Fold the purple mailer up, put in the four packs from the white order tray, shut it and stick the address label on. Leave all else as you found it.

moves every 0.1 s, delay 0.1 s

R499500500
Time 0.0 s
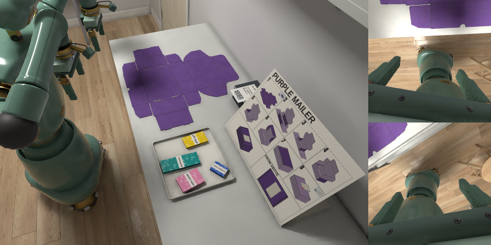C552 R415648402501600500505499400110e405618335 L412661483500600500505500400110e387608552

L499499500
R499500501501500501500 L499499500
R498500503502501502500
R497501505503502503500e501503498
R496502506504503504500e500502499
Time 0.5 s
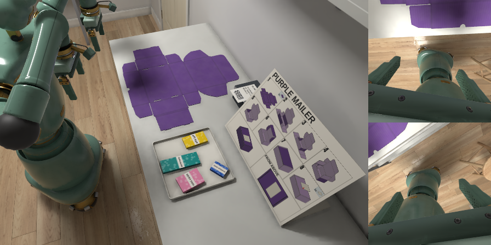C552 R415649403499600501504502400110e406619335 L412661483500600500505500400110e387608552

R495502508506504506500e501504499
R494502511507504508500e503506499
R493502513509505510500e503508498
R491501516510507511500e502508497
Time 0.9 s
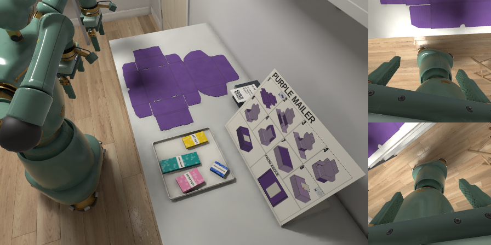C552 R412650407489599511497510401110e407620334 L412661483500600500505500400110e387608552

R490499518511509514500e502509496
R489496520512511516500e503510497
R489493522513512519500e503512496
R489489524514514522500e503512497
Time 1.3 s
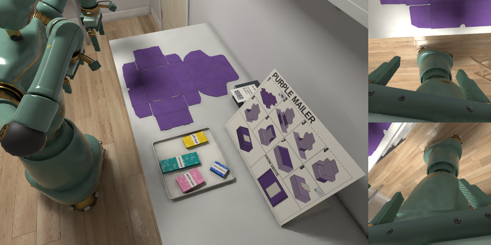C552 R408649415471591529479524405110e408624333 L412661483500600500505500400110e387607552

R490484526514517525500e503514496
R492478527515519529500e503516495
R496472527515520533500e502516494
R503466526514522536500e501516494
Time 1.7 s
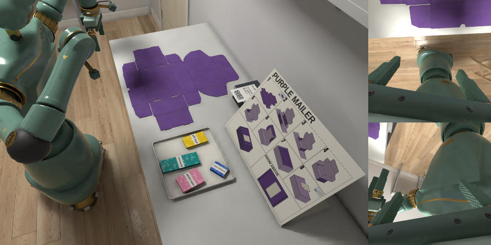C552 R404642426451567556446528420110e409629332 L412661483500600500505500400110e387607552

R512461525513523541500e501517494
R521457521512524545500e501518495
R532457516511524550500e500519494
R543458512511523554500e500520494
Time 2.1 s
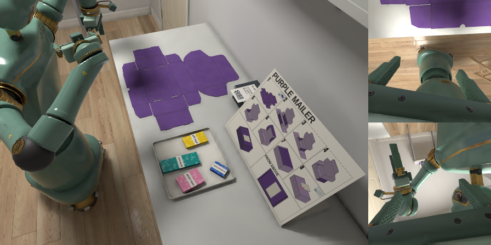C552 R411625436448522582415495448110e410636330 L412661483500600500505500400110e387607552

R549463508509519556500e501518496
R547470507508513557500e502513499
R545479507506508558500e504511502
R548488507505505558500e505511503
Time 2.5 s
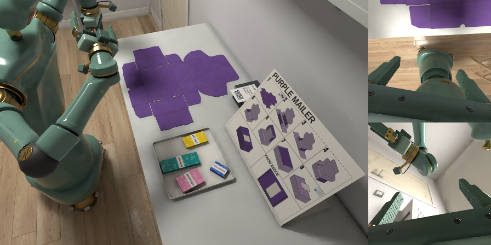C552 R431611440472477593435433464110e411642329 L412661483500600500505500400110e387608552

R552498507504504560500e507511506
R552509507504502561500e506510505
R552521508503501562500e507509507
R558528508500505561500
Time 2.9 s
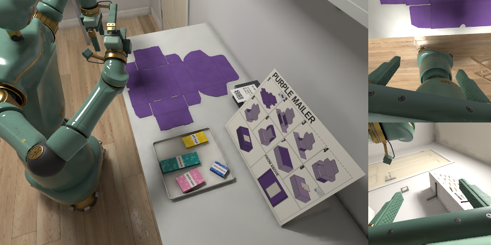C552 R452613443505462592509408461110e413646331 L412661483500600500505500400110e387608552

R564532504496512556500
R562535497493516551500
R554539491493516549500
R544541487494516548500
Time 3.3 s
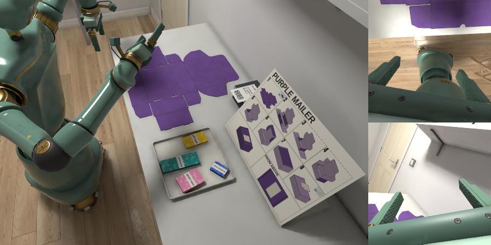C552 R478627444544487589567439458110e416646334 L412661483500600500505500400110e387608552

R533544484494517547500
R523544481494517545500e504490508
R512543480494517543500e504491508
R502541480494517541500e504492508
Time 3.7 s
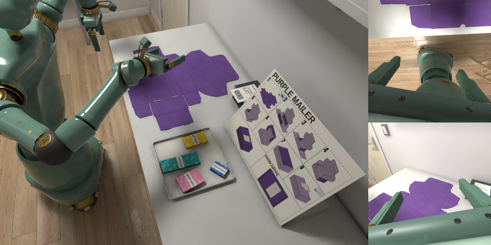C552 R491646437559530575580488441110e417643337 L412661483500600500505500400110e387608552

R495537479493517539500e504490509
R488532479492515536500e503490508
R483527479492514533500e503490508
R480521479491514531500e503492508
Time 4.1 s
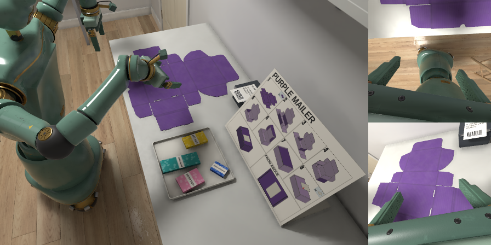C552 R489661427547568556560522423110e419639340 L412661483500600500505500400110e387608552

R478516479490513528500e503492508
R477512480490511525500e502492507
R477508481490510522500e502493507
R478505482490509520500e502493507
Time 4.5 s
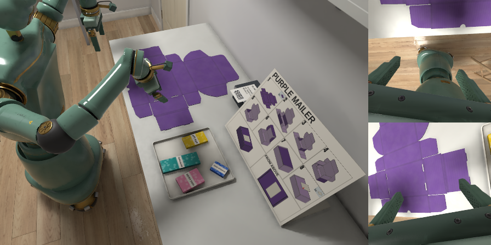C552 R479668418526589539533530410110e420636343 L412661483500600500505500400110e387608552

R480502483491508517500e503495507
R482500484491506515500e501495505
R483498485491505513500e501493506
R486497486492504511500e501495505
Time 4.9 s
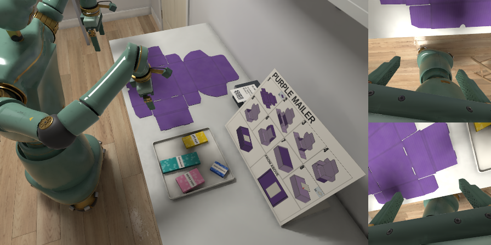C552 R471669411507597525516524404110e420634345 L412661483500600500505500400110e387608552

R488496488493504509500e501497504
R491496489494503507500e501496504
R492496491494502505500e501496504
R493496493495502504500e501496504
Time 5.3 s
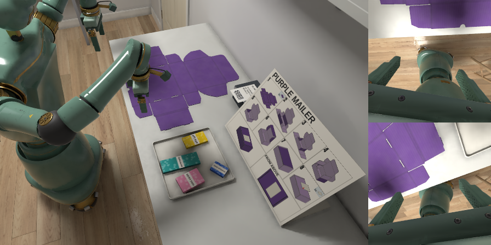C552 R467667406496599515508515401110e421632347 L412661483500600500505500400110e387608552

R495497495496501504500e500497503
R496498496e501499502
R498499497499501501500
R499499498499501501500
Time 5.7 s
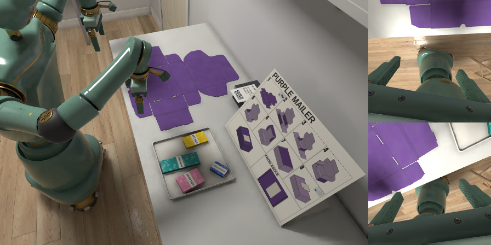C552 R465667404492599511505511401110e421631348 L412661483500600500505500400110e387608552

hold
hold
hold
hold
R499495500e498493500 L499496500e496494499
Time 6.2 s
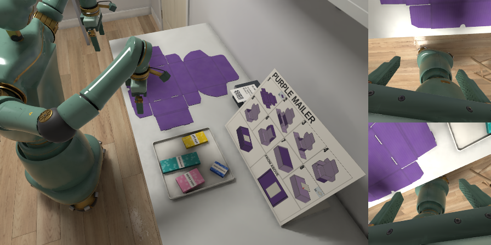C552 R465666403491599510505510401110e421631348 L412661483500600500505500400110e387608552

R498487501500500499500e493480501 L498489500500500499500e492485498
R497478501e490470504 L497480500e490478498
R497473500e489467506 L497474500e490475497
R499473500e491469507 L498474500e491475496
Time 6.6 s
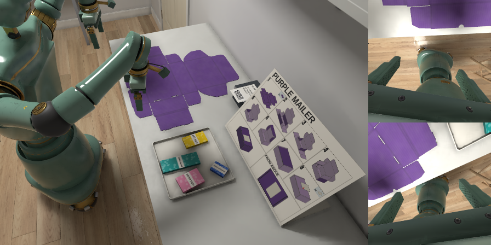C552 R464661404492599510505510401110e418623349 L411657483501600500505500400110e385602551

R501477500e492473507 L500477500e493477497
R501482500e494477506 L501481500e495479497
R501489500e496483505 L501487500e498482498
R501497500e498492503 L501496500500500501500e500491499
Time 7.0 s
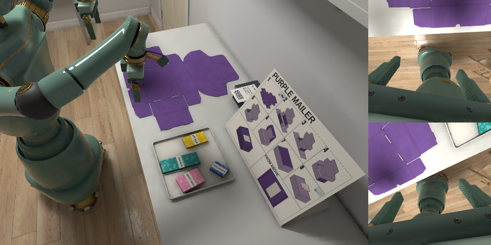C552 R464651403492599510505510401110e415611352 L411647483501600500505500400110e381592549

R501501500500500500500
hold
hold
hold
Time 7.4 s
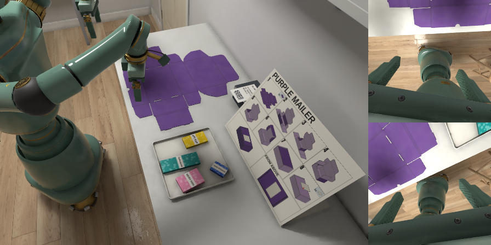C552 R465651403491599510505510401110e415609353 L412646483499600500505500400110e381590549

B500500501
L500499500 B503497507
B508493516
B512489526
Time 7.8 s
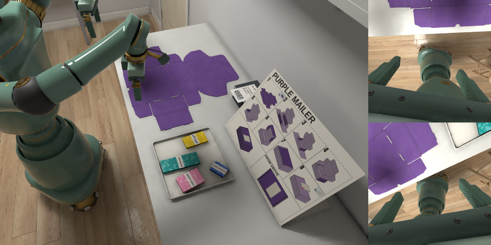C552 R465650404492599510505510401110e416609353 L412646484500600500506500400110e381590549

B515486534
B518484540
B520482544
B520482544
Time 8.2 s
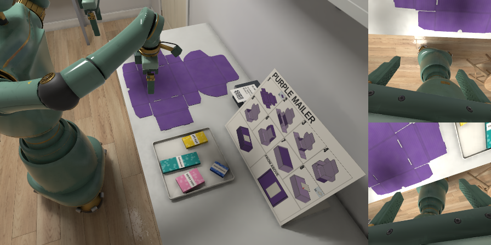C552 R475650413491599509515510402110e430609357 L414645487500600500516500401110e377590549

B520482542
B518484538
B515487532
B510490523
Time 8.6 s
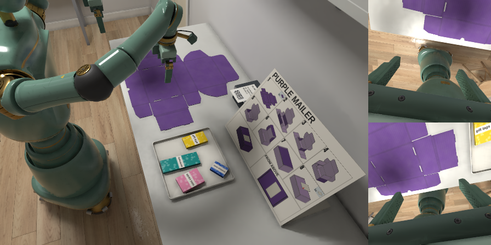C552 R486651426490599508527510404110e448609365 L417646492500600500528500404110e372590549

B505495513
hold
hold
hold
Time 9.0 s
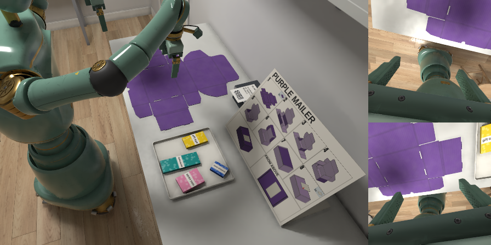C552 R490651431489599507531510406110e455609369 L417646494500600500532500405110e370590549

hold
R509516503500500499460 L516511507499500500460
R517532507501500498460 L532523514499500499460
R522541509501500498460 L540529517499500499460
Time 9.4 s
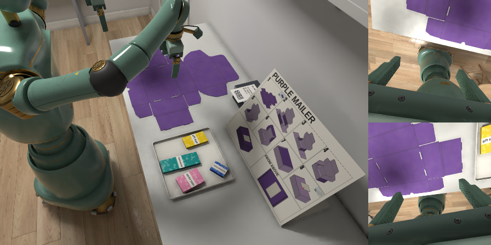C552 R491653432490599507531510406109e455611369 L419647495500600499532500405099e371591549

R522540508501500498463 L540528517499500499470
R521539507501500498500 L538527517498500499500
R521539507501500497500 L538527517
R522540508 L539528517499499499500
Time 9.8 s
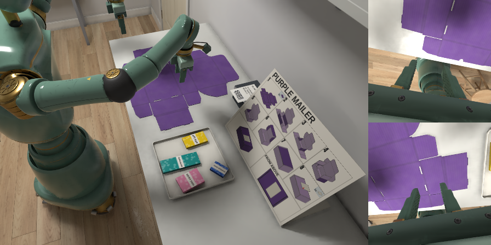C552 R499668435492599508532510406041e459622375 L434658501500600498532498405050e381601551

R522540508501501497500 L539528516499499498500
R521540508 L539527517498500498500
R520537507501500497500 L539527517
R513523505 L539527517499500498500
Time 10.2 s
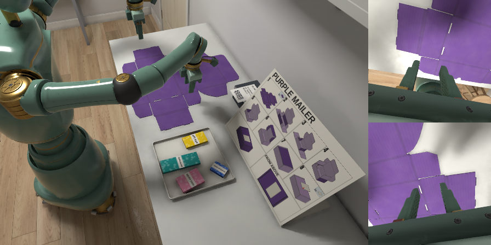C552 R509687438494599509532510406041e460633383 L453671509501600494532494406040e390611549

L539528517499500498500
R500499500 L538527516499500498500
L539527516499500498500
L540527517499499498500
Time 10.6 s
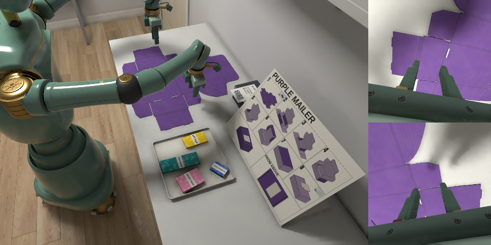C552 R512693440496599510532510406041e460636387 L470683516501600492532492406040e400622544

L537526516499499498500
L522516510
L508505503
hold
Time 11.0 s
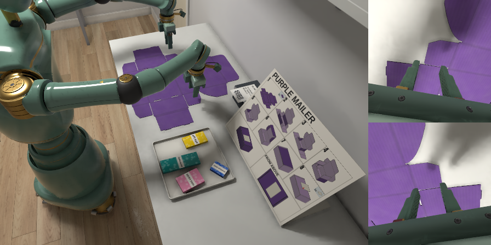C552 R513694440496599510532510406041e460636387 L483693522502599490533490406040e410632533

L500499500500500499500
hold
R500503499 L500502499
R503520495 L501514494
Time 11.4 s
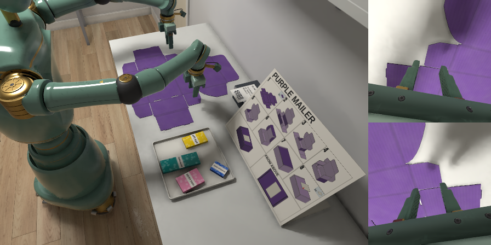C552 R513693440496599510532510406041e460636387 L484693522503599490533490406040e410632533

R506537492 L503526490
R505536494 L503527492
R501523498 L501520497
R499512500 L499512500
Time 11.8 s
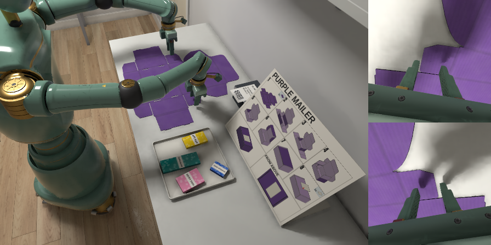C552 R514706437496599510532510406041e460643388 L485702520503599490533490406040e412637531

R499509500 L499508500
R499510500 L500506500
hold
hold
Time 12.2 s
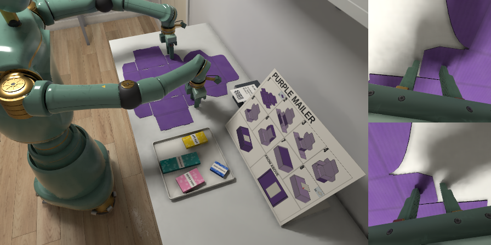C552 R514707437497600509533509406040e459644388 L485707519504599490533489406040e412640530

hold
hold
hold
L502500500
hold
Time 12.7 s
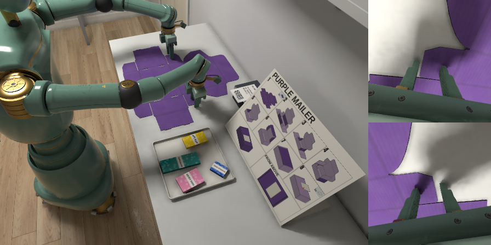C552 R514707437498600508533509406040e459644389 L485707520504599490533489406040e412640531

hold
hold
L501501500
L501502500
L501502500
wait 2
R496505505 L503501496
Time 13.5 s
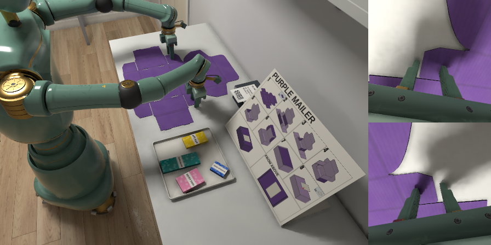C552 R514707437498600508533509406040e459644389 L485707520504599490533489406040e412640530

R493502509 L504501492
R492501511 L504501491
R494501510 L503500493
R496499508 L502499495
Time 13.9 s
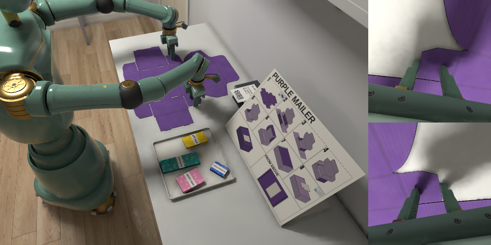C552 R514707439497600508533508406041e459644389 L486707518503600491533490406041e413640529

R496497507 L501496495
R496489507504500501500 L501489494498501499500e499491501
R496481508505500501500 L501482492496500499500
R495478510505500502500e500487499 L502478489496500499500
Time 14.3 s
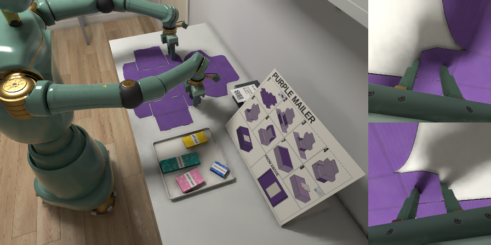C552 R513706439497600508532509406043e459643388 L486705518503600491532491406042e413639528

R495480510504500502500 L502480489496500499500
R498485503504499502500 L500486497496500498500
R503494491503500501500 L497495509496500498500
R505511485504500501500 L494512515496500499500
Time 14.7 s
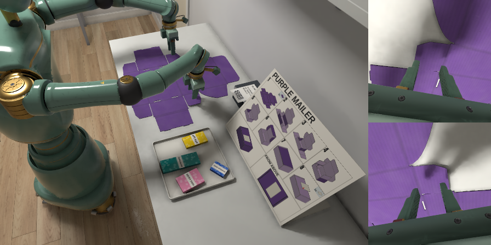C552 R512698442495599513532514406041e460639387 L487697516505599487532487406040e412635530

R503527487505500502500 L494528513495500499500
R501524497506500502500 L499524503494500498500
R497508508507500502500 L503509492493500497500
R495491511509500502500 L503492488491500496500
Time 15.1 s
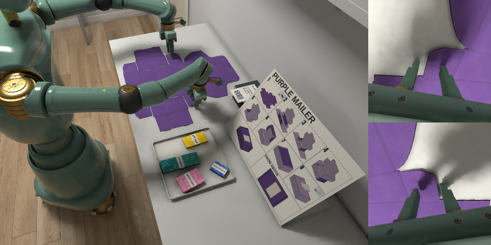C552 R514705437493598518532520407041e460644383 L485704521506598481532480407040e410640534

R496482509512500504500 L502483490488500496500
R496475511516500505500 L503476487485500495500
R494473515517500506500 L504474483483500494500
R493475518515500505500 L506476481485500495500
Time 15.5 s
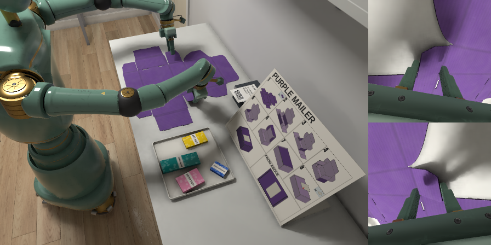C552 R512700441488593536530538412041e460644380 L487699516512593465530463412041e408640537

R492479522511500504500 L507480478489501496500
R490486526507500503500 L509487473493500498500
R489494528504500501500 L509494471496500499500
R489500529503500501500 L509500470497500499500
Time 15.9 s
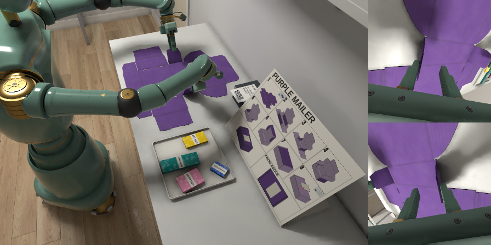C552 R510692449483585549527552419041e460644380 L489691509517585451527448419040e408640537

R490505528503500501500 L509505472497500499500
R491510526e498504515 L509511475
R492515522502500500500e498506514 L508515477498500499500
R493517518e498508513 L505517481
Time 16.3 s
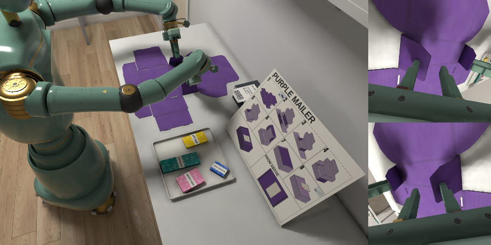C552 R505693462482583553527556422041e459646387 L494693495518583447527444422040e412643530

R495517514 L504516486
R496515510 L503516490
R498513505 L502513494
R499509502 L500508497
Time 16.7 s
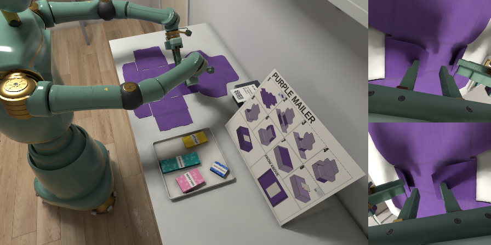C552 R503700468482582554527557422041e458649392 L496699489518582446527443422040e414647525

R499501500499500500500 L499502499501500500500
R499489500494500499500 L499490500506500502500
R500475497488500496500 L498476503512500504500
R502465488485500495500 L495464511515500505500
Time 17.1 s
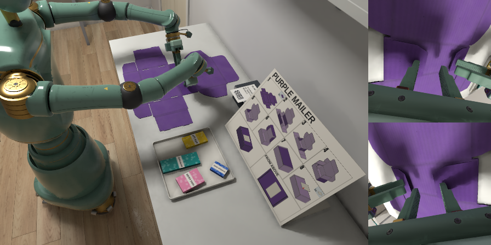C552 R503702469482583553527556421040e458648393 L496701488518583447527444421040e415646524

R502465479485500495500 L490464518515500505500
R491477474489500496500 L477477515511500504500
R475491471492499498500 L463491508507500503500e478481541
R465499469494499499500e503489450 L453500504505500503500e474484543
